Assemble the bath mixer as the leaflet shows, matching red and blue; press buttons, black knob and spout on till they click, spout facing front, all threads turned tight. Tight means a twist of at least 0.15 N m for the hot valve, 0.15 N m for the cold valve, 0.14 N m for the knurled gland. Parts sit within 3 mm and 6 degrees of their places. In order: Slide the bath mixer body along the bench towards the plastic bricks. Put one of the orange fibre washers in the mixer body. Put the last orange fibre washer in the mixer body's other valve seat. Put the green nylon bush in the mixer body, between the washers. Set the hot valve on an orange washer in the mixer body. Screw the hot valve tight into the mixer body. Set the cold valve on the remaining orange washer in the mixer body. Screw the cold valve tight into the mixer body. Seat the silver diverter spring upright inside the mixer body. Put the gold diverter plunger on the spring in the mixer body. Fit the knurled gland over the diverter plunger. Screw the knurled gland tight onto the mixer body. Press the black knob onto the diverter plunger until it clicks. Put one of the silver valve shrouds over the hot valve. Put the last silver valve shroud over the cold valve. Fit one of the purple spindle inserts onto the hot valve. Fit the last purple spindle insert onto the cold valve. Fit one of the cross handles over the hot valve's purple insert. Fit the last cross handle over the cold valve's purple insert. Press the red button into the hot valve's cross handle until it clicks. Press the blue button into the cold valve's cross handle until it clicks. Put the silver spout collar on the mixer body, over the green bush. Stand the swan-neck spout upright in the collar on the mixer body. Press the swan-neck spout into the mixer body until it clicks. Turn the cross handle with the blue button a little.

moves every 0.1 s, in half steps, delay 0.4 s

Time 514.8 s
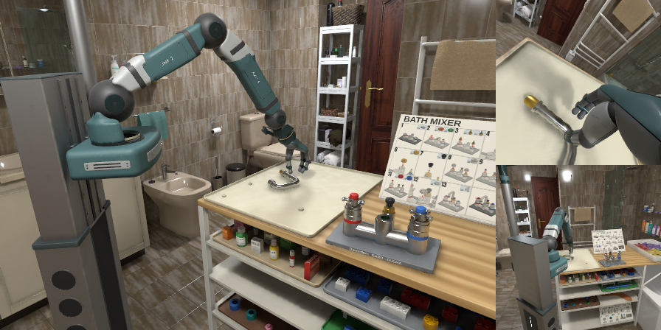C518 R542604551493600500589506544032t515523624i523570626m507571625e474481509

R498536502
R498520500
hold
hold
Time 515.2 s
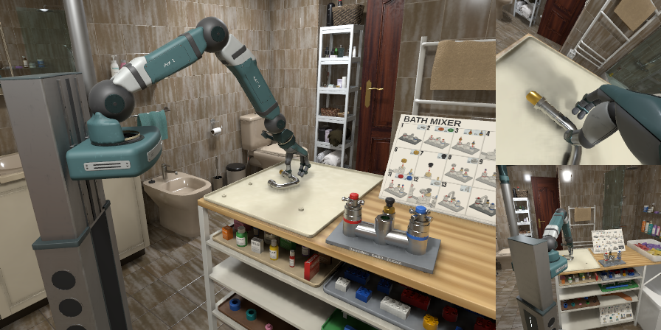C518 R542609551493600500589506544032t515523624i523570626m507571625e475483510

Rt500506500i500494500m500495500
hold
Ri500493500m500495500
Rt500505500i500493500m500495500
Rt500504500i500494500m500495500
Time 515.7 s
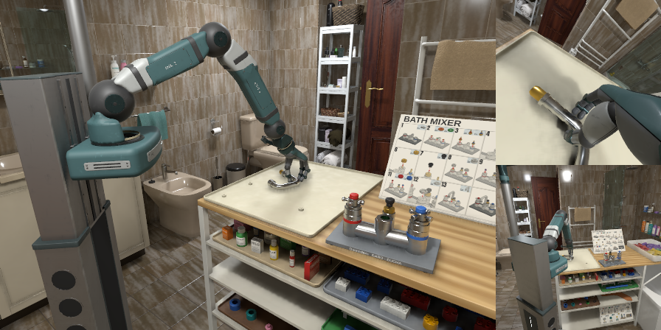C518 R542613551493600500589506545032t515523624i523570626m507571625e476487511

Rt500499500i500493500m500495500
Rt500502499i500497499m500499500
Rt501513496i499493497m499496498
Rt502525492i498489496m499492496
